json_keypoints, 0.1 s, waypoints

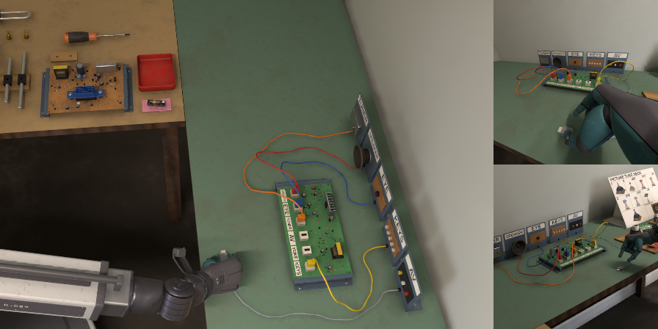R 648 -144 55, 29 58 -76, 93 -36 9, 14, tips 15 24 122, 15 71 123, 6 36 87, -9 32 78, -19 32 70. Base. Camera 333 -633 1396, 31 44 -84, 88 -48 7
{"arm": {"points": [613.4, -212.6, 146.3, 632.7, -137.5, 53.2, 664.3, -149.7, 56.0], "thumb": [14.8, 24.5, 122.3], "index": [15.2, 70.5, 123.1], "middle": [6.1, 36.4, 87.1], "ring": [-8.5, 31.7, 77.9], "little": [-18.6, 31.9, 70.4]}, "base": [0.0, 0.0, 0.000]}

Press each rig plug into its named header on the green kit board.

{"arm": {"points": [612.4, -221.3, 128.1, 628.3, -136.7, 42.8, 659.5, -148.7, 43.3], "thumb": [15.1, 25.2, 122.4], "index": [14.4, 70.4, 123.2], "middle": [6.2, 35.7, 86.5], "ring": [-8.6, 30.9, 77.2], "little": [-17.9, 32.6, 69.9]}, "base": [0.1, 0.0, 0.000]}
